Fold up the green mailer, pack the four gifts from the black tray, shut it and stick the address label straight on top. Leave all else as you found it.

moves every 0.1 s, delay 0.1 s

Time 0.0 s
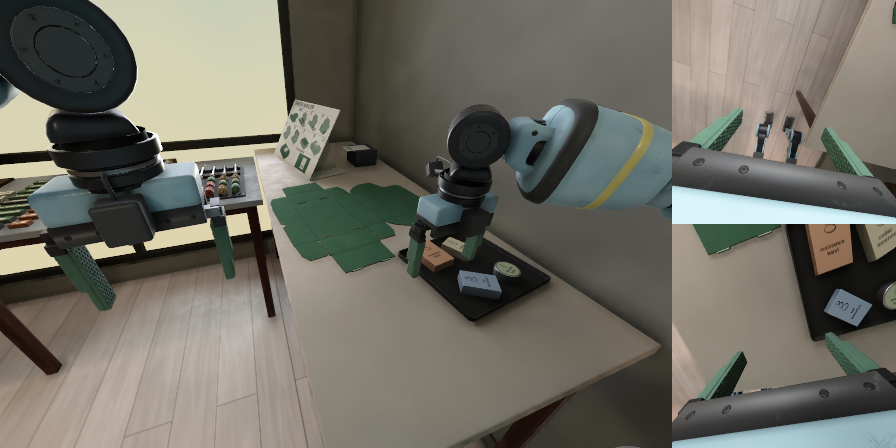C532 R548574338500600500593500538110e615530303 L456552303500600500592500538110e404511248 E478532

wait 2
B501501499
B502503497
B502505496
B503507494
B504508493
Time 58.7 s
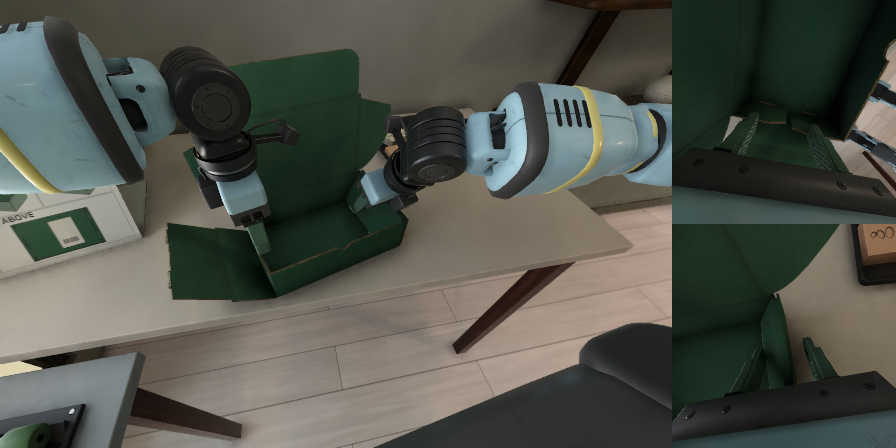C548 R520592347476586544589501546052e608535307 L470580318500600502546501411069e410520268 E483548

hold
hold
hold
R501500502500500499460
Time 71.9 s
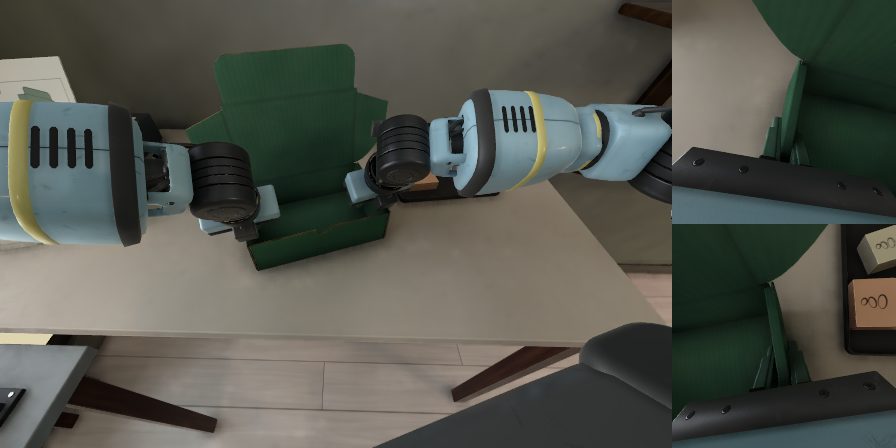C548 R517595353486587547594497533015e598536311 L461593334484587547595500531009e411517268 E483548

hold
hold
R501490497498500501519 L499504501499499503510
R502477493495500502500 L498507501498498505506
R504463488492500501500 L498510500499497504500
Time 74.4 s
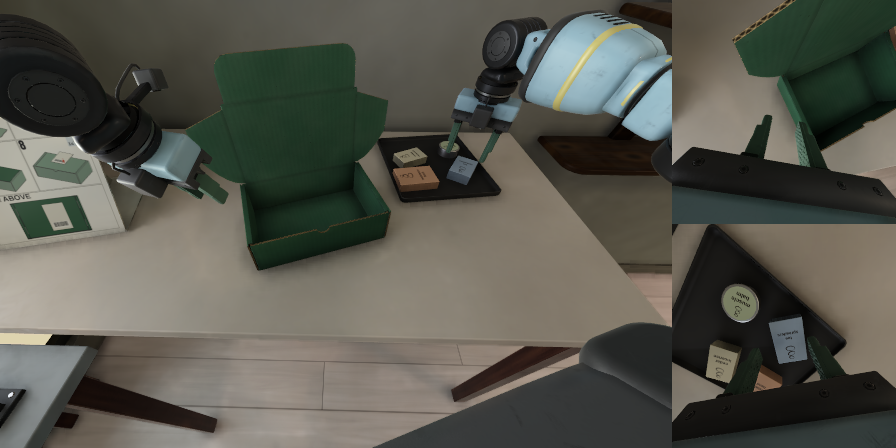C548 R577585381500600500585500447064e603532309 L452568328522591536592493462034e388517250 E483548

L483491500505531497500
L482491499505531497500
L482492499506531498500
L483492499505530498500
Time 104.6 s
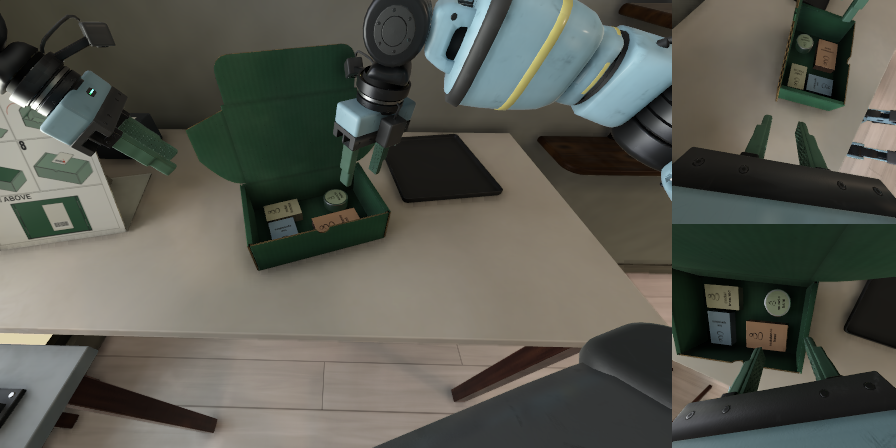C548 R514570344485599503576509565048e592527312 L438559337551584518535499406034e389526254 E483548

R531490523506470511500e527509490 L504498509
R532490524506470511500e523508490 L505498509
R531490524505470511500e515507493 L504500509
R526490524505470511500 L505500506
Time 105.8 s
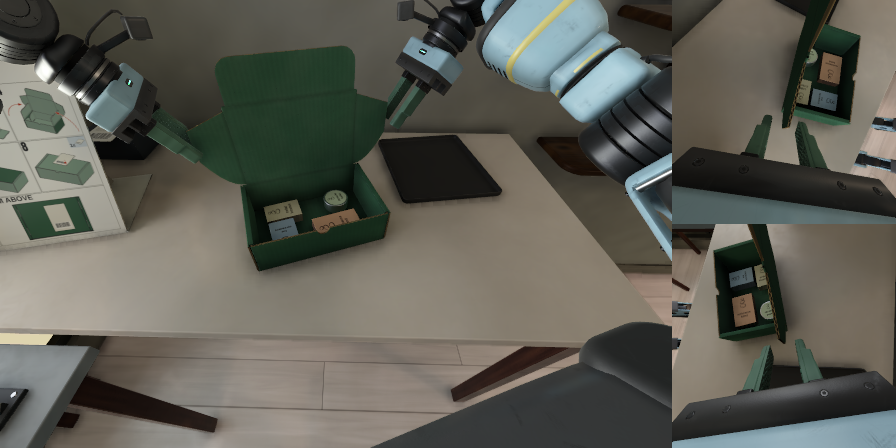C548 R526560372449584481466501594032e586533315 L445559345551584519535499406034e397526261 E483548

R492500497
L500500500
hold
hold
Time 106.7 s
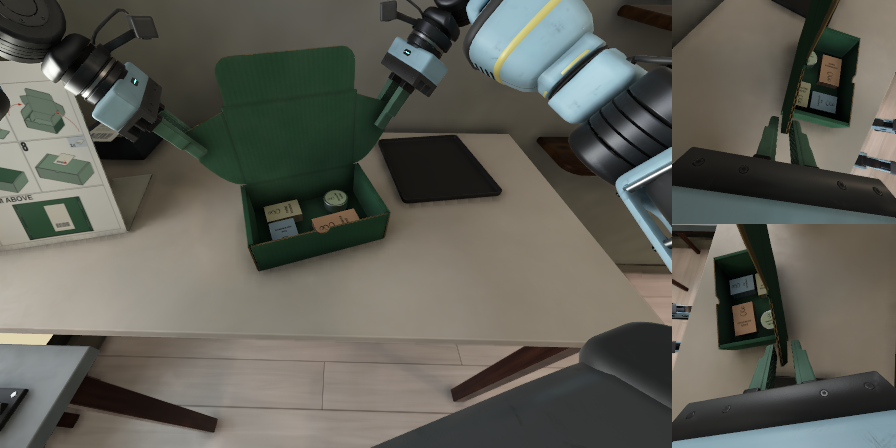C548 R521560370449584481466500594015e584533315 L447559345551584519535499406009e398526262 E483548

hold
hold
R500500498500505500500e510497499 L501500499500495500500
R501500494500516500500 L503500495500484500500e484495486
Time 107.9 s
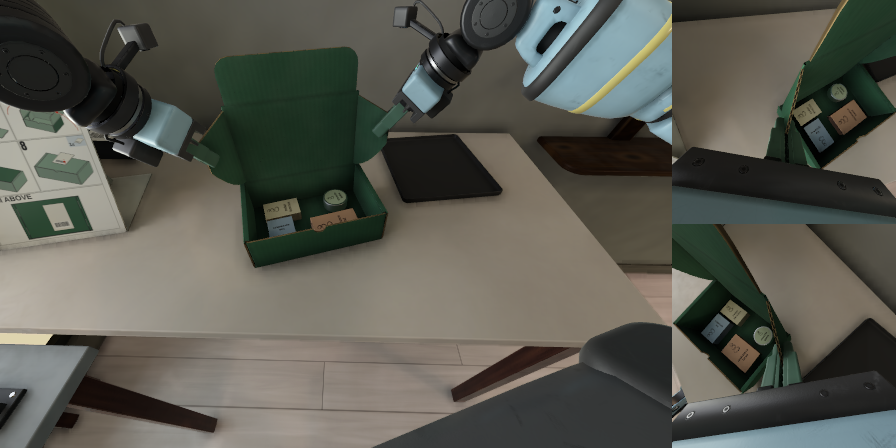C548 R521559360451583528546498589002e610533305 L453559338520582554592502461002e391512251 E483548

R492503489503532503500 L514502496503467499500e526489517
R490503490503533504500 L514502498503467499500e533487520
R490504490503533505500 L514503499504467499500e537488521
R492506490507526507500 L512505497508473499500e532492517
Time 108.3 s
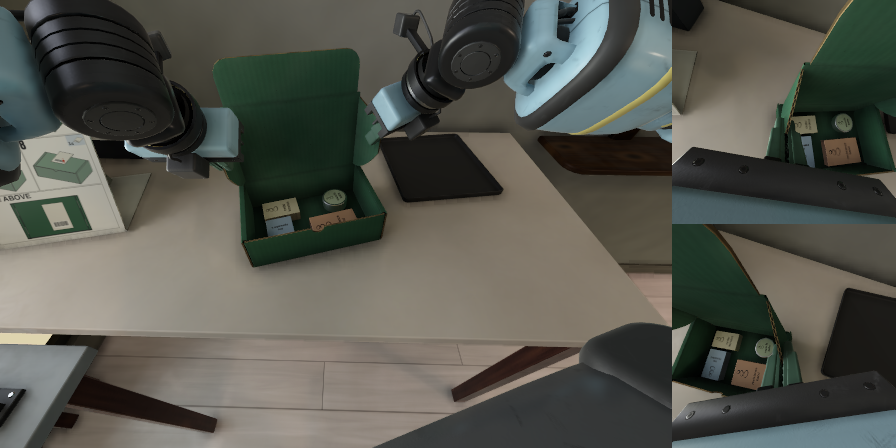C548 R518560355467579552583498556002e608530306 L459559336493578562600502509002e401507257 E483548

R496510490511518507500 L509508494512481501500
R500513489515510508500 L507512491515490504500
R503516490518504508500 L505514490517496507500
R504517490518500508500 L503516489517500508500
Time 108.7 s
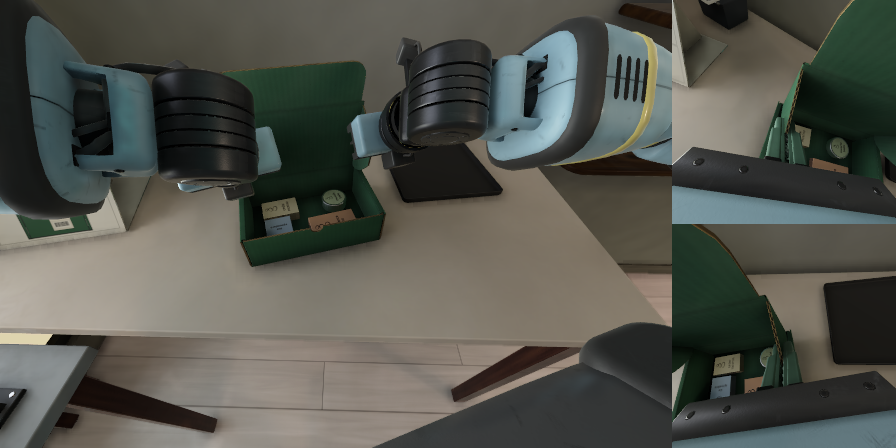C548 R516563350477565572595500530002e605532308 L464562334473565571593498538002e412505263 E483548

R505518491517499507500 L502516490516501508500e515508510
R503513494510499505500 L501512494509500505500e512504507
R502507498502499502500 L500506498502499502500
hold
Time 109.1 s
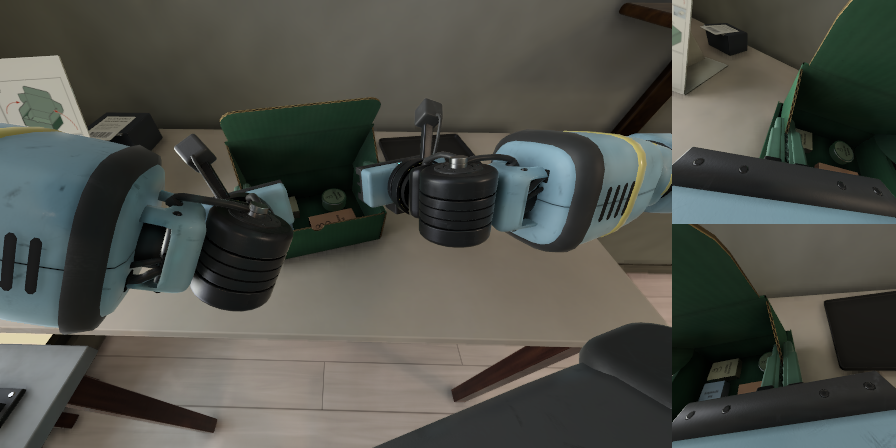C548 R517567346472541587595501530002e609541306 L465567329469541586593497536002e417507267 E483548

R500504500 L499503501
R500504500498500501511 L499502502497499501500
hold
hold
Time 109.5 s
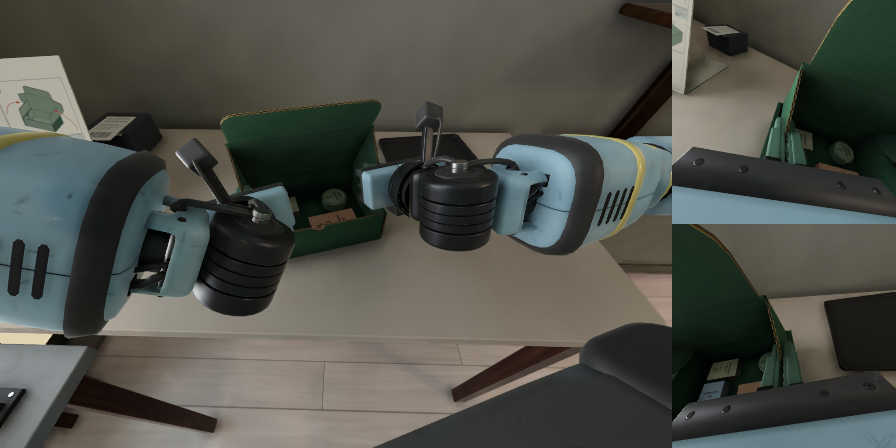C548 R517568346472541587595500531009e609541306 L465568329469541586593497536002e417508267 E483548

hold
R501501501498500500500
R504506492491500498500
R509511481482500494511e504488498 L500501500
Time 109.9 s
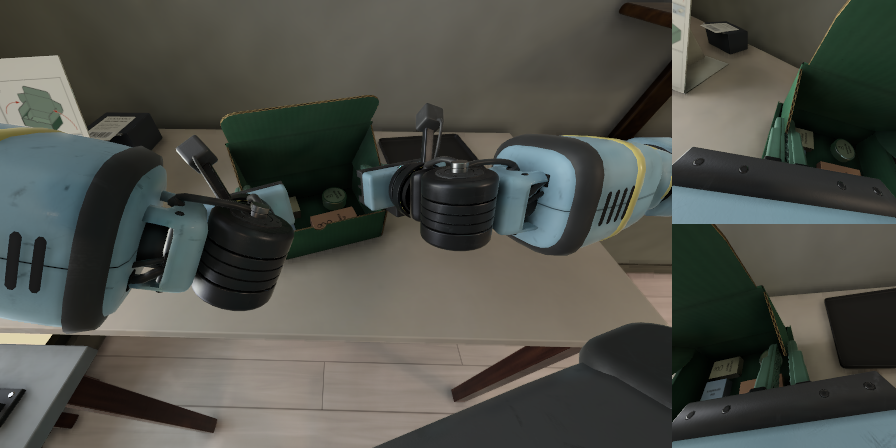C548 R517569346471543586595502531013e609541305 L465568329469543585593497536002e416507267 E483548

R513502481478497488500e505485497
R515485489478492484500e507480495
R516473495478489481500e502474497
R516467498479488480540
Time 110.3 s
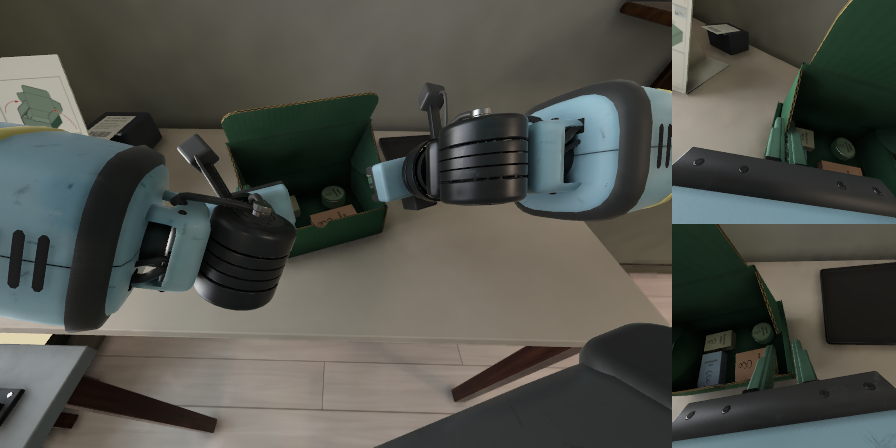C548 R522568339477569568593496536024e612535304 L465568329468542585593498536002e417507267 E483548

R513464499481483481540
R509462502484478484540
R507462505487475485527
R505462506488473486500
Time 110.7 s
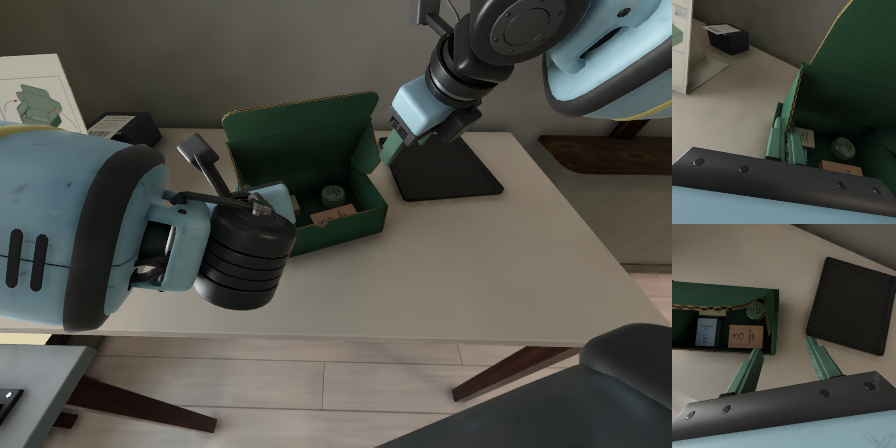C548 R528552339485590542579485560067e609524304 L465567329468542585593498537002e417507267 E483548

R502464506488472486500
R498466506489473486500e469477508
R487471505490472488500e464478508
R475477504492471491500e459475506
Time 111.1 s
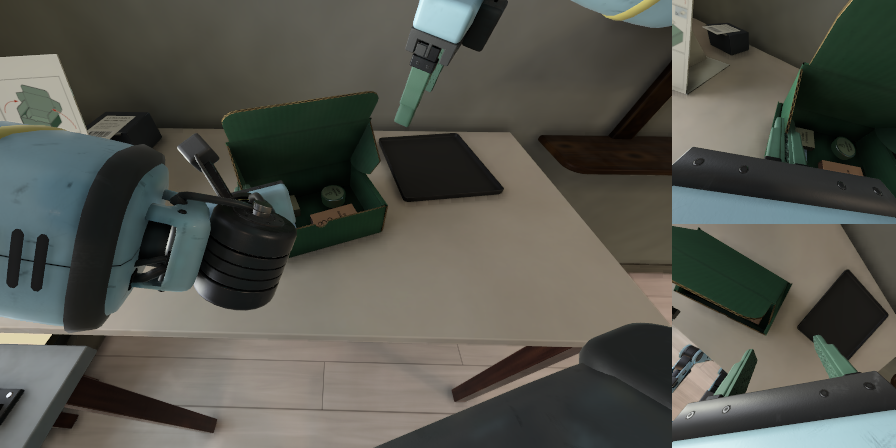C548 R529537342492598520545486588079e599515307 L465568329468543584593498537002e417507267 E483548

R463487504494472493500e454478505
R454494502496475495500e450485505
R449499501496476496500
R449501500496477497500
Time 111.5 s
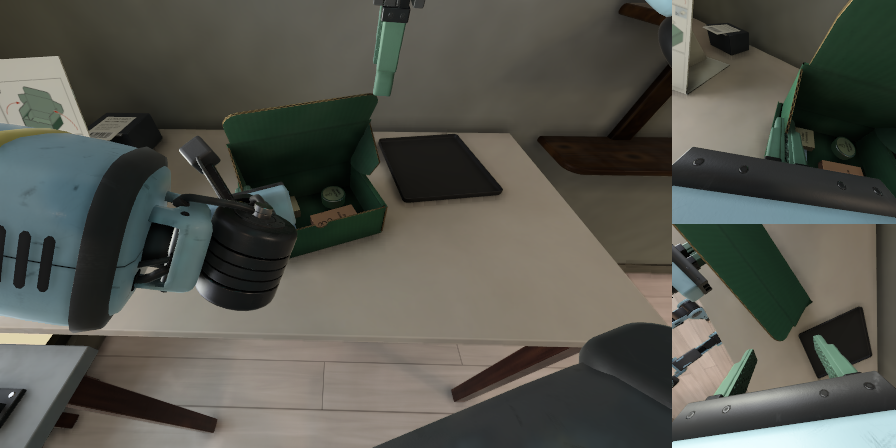C548 R514530343497600507505493600079e579507310 L465568329468542584593498537002e417508267 E483548

R456508499496480498500
R466518499497484498500
R481527496499490499500e489506502
R494533492500496500500e510505503
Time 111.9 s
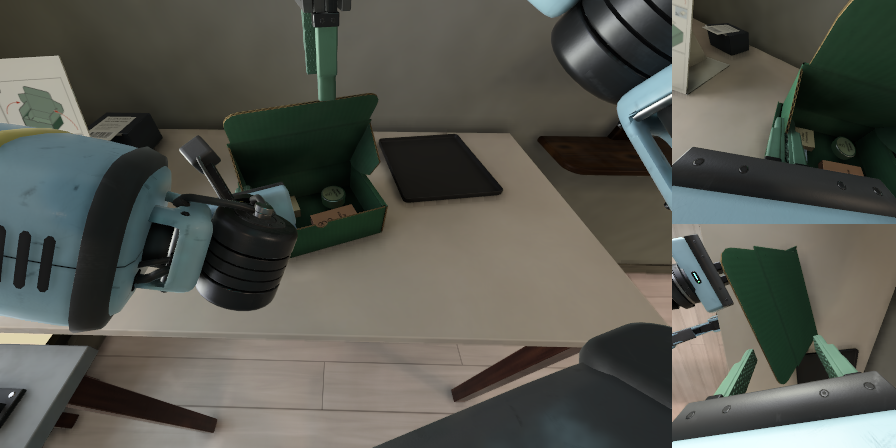C548 R495534343500600500474500597079e559508310 L465568329467542585593498537002e417507267 E483548

R503535491e519509505
R504535493
R501532500
R498527507500500500485
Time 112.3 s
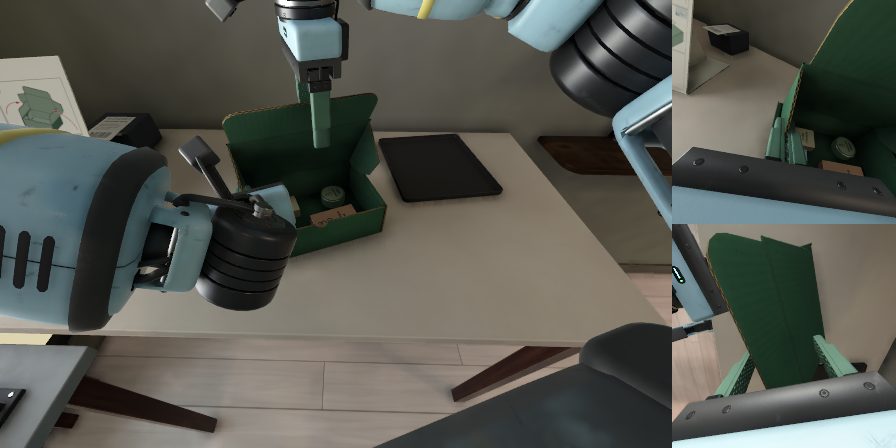C548 R494548339500600500471500596079e564512312 L465568329467542584593498537002e417508267 E483548

R498519506
R499510500500500500476
R501507497
R501509496
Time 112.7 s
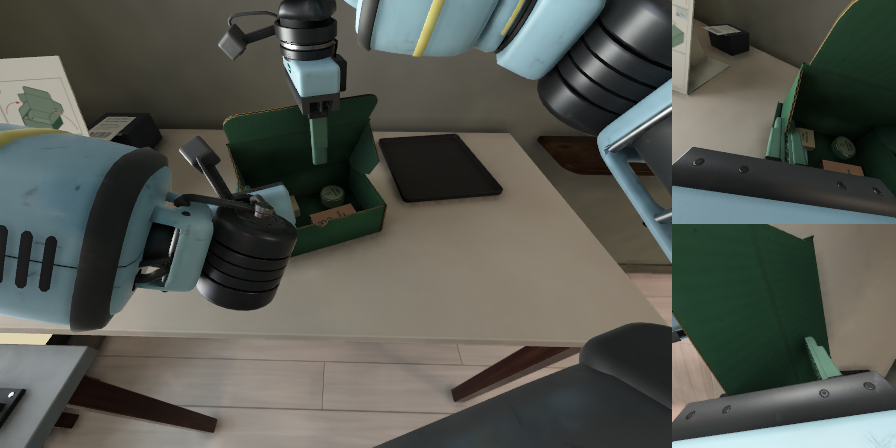C548 R494556341499600501471499596052e564516314 L465568329467542585593498537002e417508267 E483548

R501509497
hold
hold
L499499501498500499511
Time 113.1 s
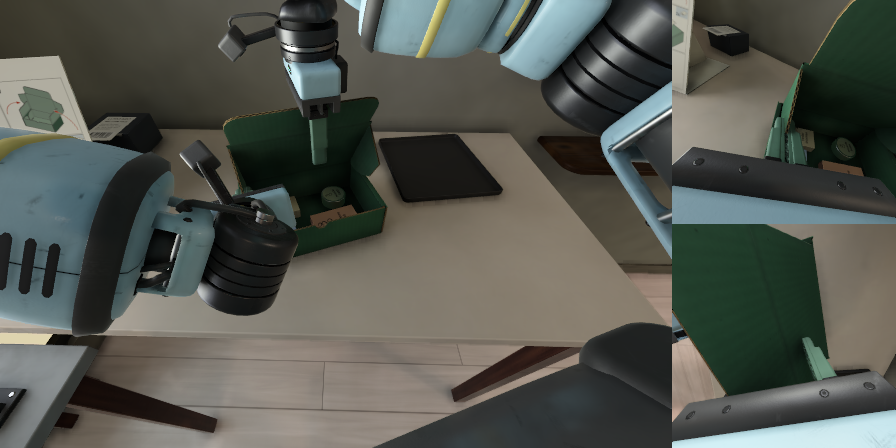C548 R494556340499600502471498596051e565516314 L465568329467541585593498537002e417508267 E483548

hold
hold
hold
L501502499498500499500
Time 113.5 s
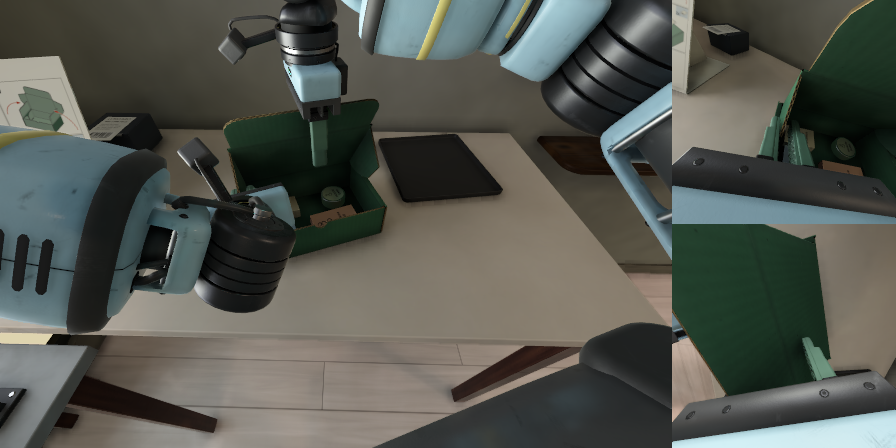C548 R494556340500600502471498596050e565516314 L465568329468542585593498537013e417508267 E483548

L504506492492500497500
L505510483486500495500
L501510478484501495500
L496506476484501495507e483494489
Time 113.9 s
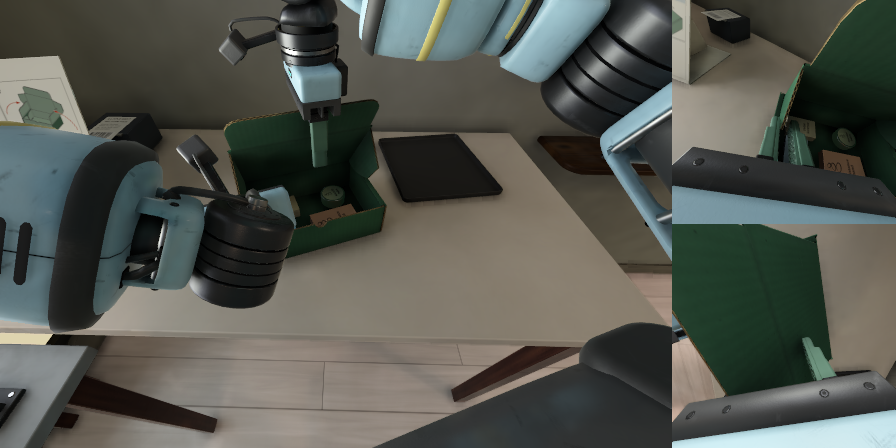C548 R494557340499600501470499596050e565517314 L466570325469552579593498537013e415508266 E483548

L487499473484501495500
R501506499501500500500 L478492472484501495517e464496476
R503512495507500502500 L469488475485501495500e456504471
R504517491513501505500 L465486480488500496500e455511470
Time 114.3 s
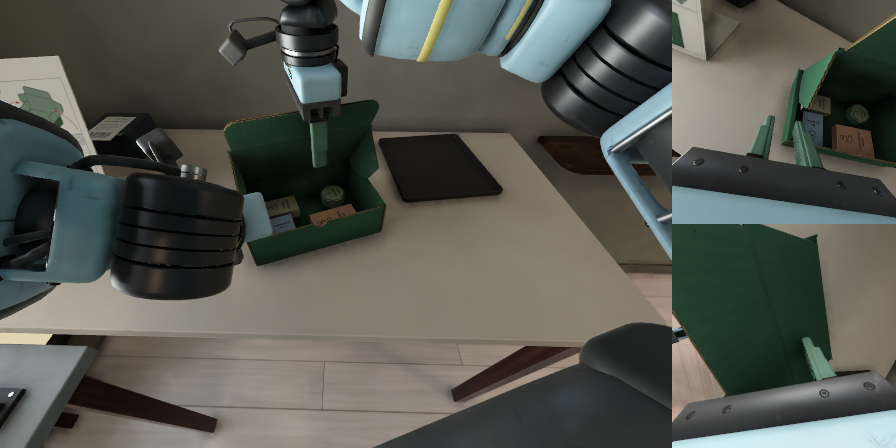C548 R494557339499600503470497595050e566517314 L461570314475572565593500536034e404506259 E483548

R505520489516501506500 L468487485491500497500e466509473
R506521489516500506500 L476490490493500498500
R505521490516500506500 L488494496
R504521492516500506500e519503498 L496499500
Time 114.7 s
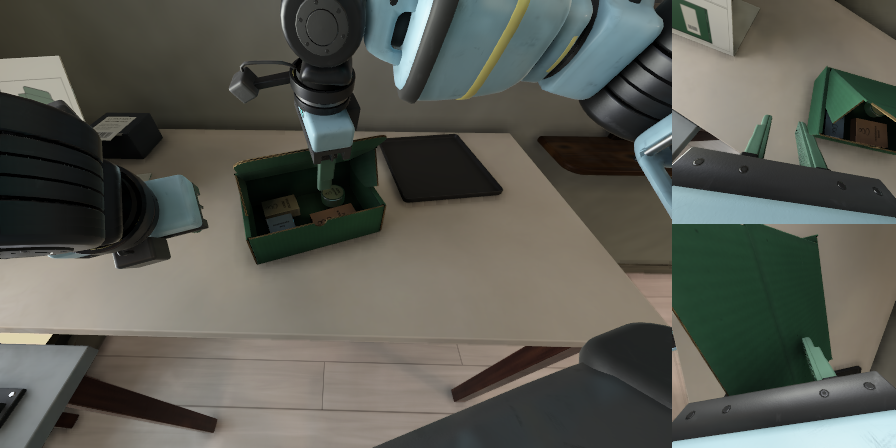C548 R496564335491596526472472592051e577518314 L448564307480582554594500535034e389509247 E483548

R504521493516500506500e514506499
R503521494515500506500e510509500
R502522495515500507500
R502519495510499504503
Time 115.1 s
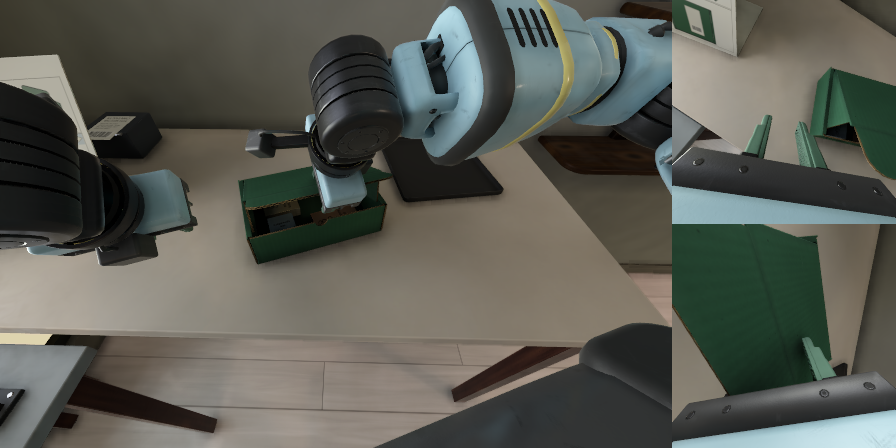C548 R497571332482585550476447581050e583520313 L447563306480582554594500535034e388508246 E483548

R504509494493497496500
R505503493477495488508
R504499493469496487500
R503500492469498489500
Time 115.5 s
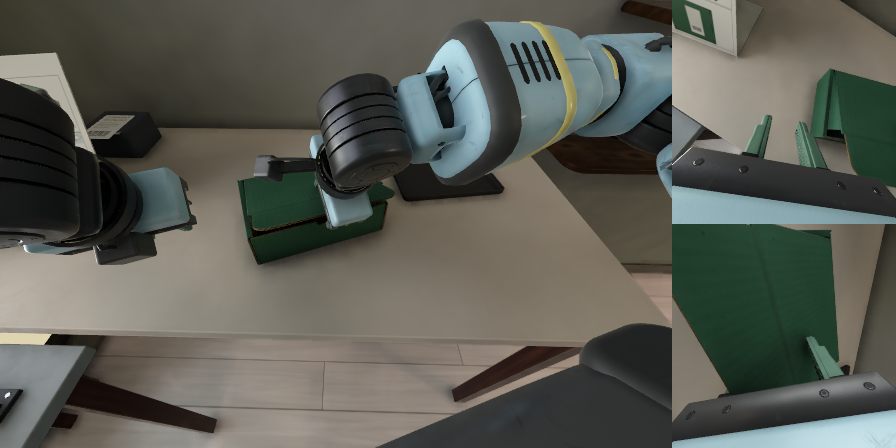C548 R498574329484588545470452583062e583521313 L447563306480582554594500535034e388508246 E483548

R503511492475499491500e487503503
R502518493483500493500e489506503
R502517496491500496500
R501513498495500498500
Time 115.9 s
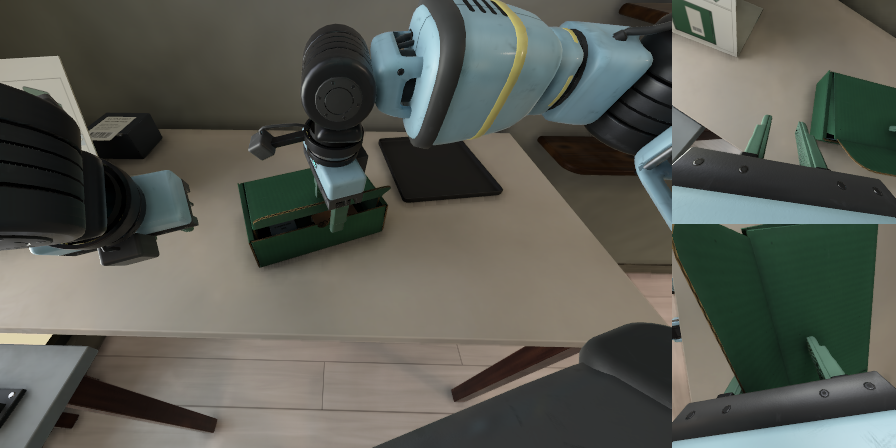C548 R499577327495599514465485593062e579522314 L447564307480582554594500535034e388509246 E483548

R501510499
R501508499
R501506499
hold
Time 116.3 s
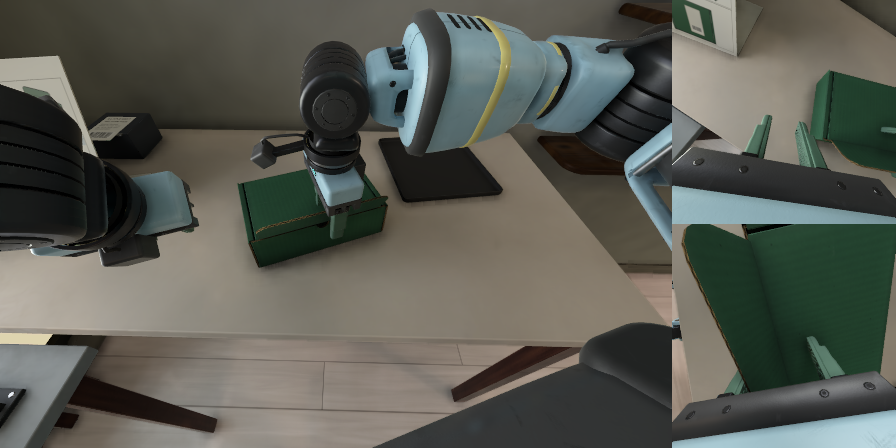C548 R499580327495599512465488593062e578524315 L447564306480582554594500535034e388509246 E483548

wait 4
L499500501
hold
hold
R503503493505498502500 L508504507504502501466
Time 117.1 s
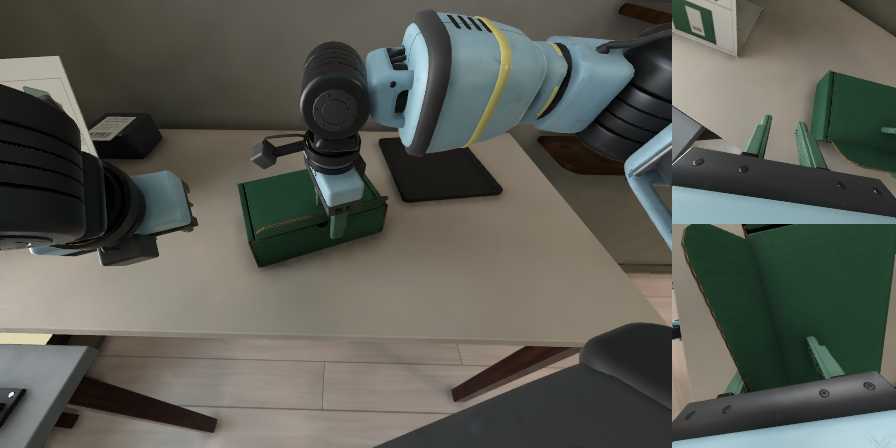C548 R499580327495599512465487593062e578524315 L447564307480582554594500535034e388509246 E483548

R505500487513497505484 L516508513508505502500
R506498487520498507500 L524511518511508503500
R505496490525500509461 L527511520514509504500
R503494493527500511500 L527514521515509504500e520509522
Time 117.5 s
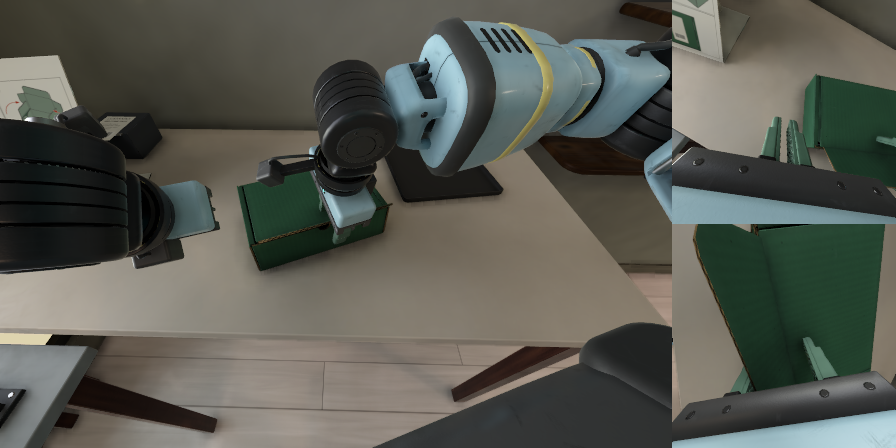C548 R501580323488595530464468588047e584523314 L453567311481575563596500529002e392511251 E483548

R501489496526499511467 L525514519513508503500
R500488499520499508500 L518516513508505502500
R499491501512500505500 L509518506
R499495502506500503500 L503517502
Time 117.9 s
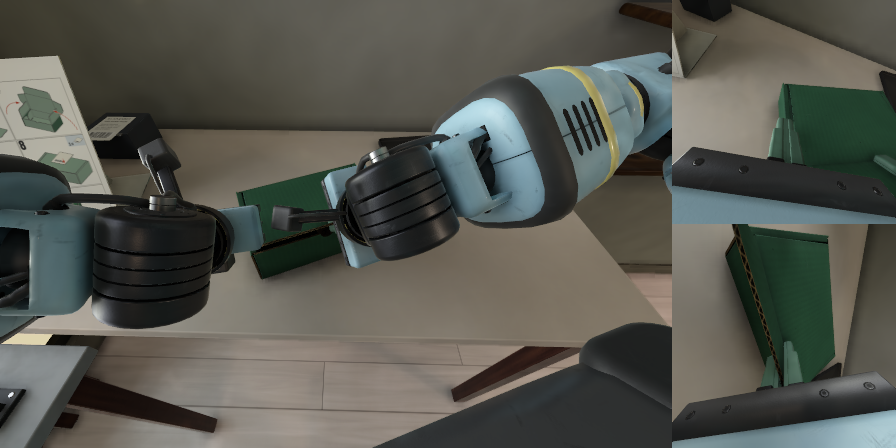C548 R502576321475575562471434569002e587523313 L463573319486562577598500518000e399516260 E483548

L501518499
hold
R498494501
L499506499
